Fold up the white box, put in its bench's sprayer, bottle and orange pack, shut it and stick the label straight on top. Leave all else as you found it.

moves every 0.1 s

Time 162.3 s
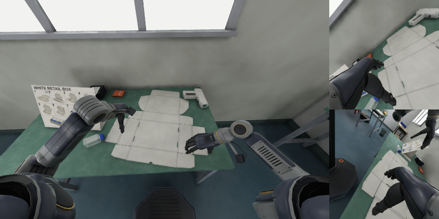C548 R545641304493600499400493501096t515488623i521606624m504606625r487607622l472604602e617599245 L452611333500600500500500400096t515512623i521394624m504394625r487393622l472396602e394602273 E500548

R491499485501495507500e500500489
R495500492500498504500e500500496
hold
R500500499500500500500
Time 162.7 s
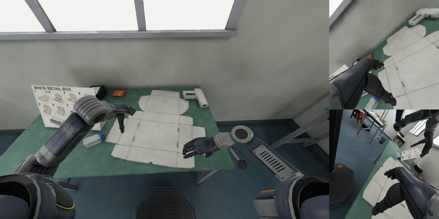C548 R542641300486599499401486497096t515488623i521606624m504606625r487607622l472604602e617599241 L452611333500600500500500400096t515512623i521394624m504394625r487393622l472396602e394602273 E500548

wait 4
R500499499
hold
hold
hold
L500500499
L498502498499502501500
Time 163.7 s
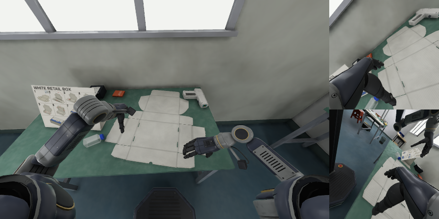C548 R542641300486599499401486496096t515488623i521606624m504606625r487607622l472604602e617599241 L452611333500600500500500400096t515512623i521394624m504394625r487393622l472396602e394602273 E500548

L496505497497504503500
L495508497495506504500
L493510496493509505500e500501498
L491512494491512506500e500502497
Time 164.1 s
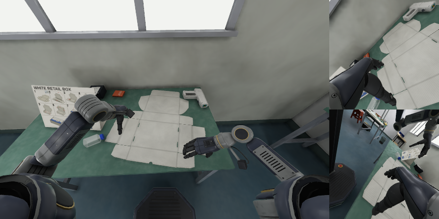C548 R542641300486599499401486496096t515488623i521606624m504606625r487607622l472604602e617599241 L449615332494600492491492401096t515512623i521394624m504394625r487393622l472396602e394601272 E500548

L489514493490514506500e498500496
L488516492489516506500e497499496
L486516491488519505500e497500495
L485516490488521504500e497500494
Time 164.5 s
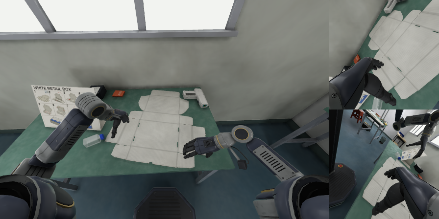C548 R542641300486599499401486497096t515488623i521606624m504606625r487607622l472604602e617599241 L443621328482596479468474409096t515512623i521394624m504394625r487393622l472396602e393601270 E500548

L485516490487523503500e497499495
L485516489487525501500e497499494
L485516488488526498500e497500492
L484515489490526496500
